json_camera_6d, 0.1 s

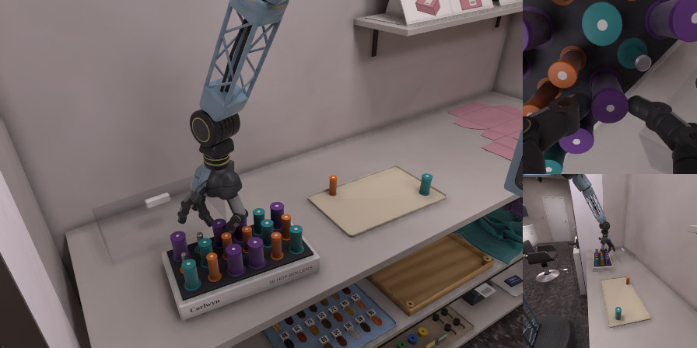R -106 123 1019, -2 84 55, -88 -28 39, 36, tips 0 -31 176, 30 95 176, 0 28 178, -30 96 176. Camera 750, -5 -85 -52
{"arm": {"position": [-0.106, 0.123, 1.019], "rotation": [-0.476, 0.471, -0.743, -0.879, -0.277, 0.388], "gripper": 0.036, "thumb": [0.000, -0.031, 0.176], "index": [0.030, 0.095, 0.176], "middle": [0.000, 0.028, 0.178], "ring": [-0.030, 0.096, 0.176]}}

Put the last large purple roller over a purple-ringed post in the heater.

{"arm": {"position": [-0.105, 0.109, 1.011], "rotation": [-0.476, 0.471, -0.743, -0.879, -0.276, 0.388], "gripper": 0.045, "thumb": [0.000, -0.037, 0.176], "index": [0.030, 0.105, 0.171], "middle": [0.000, 0.034, 0.178], "ring": [-0.030, 0.105, 0.171]}}
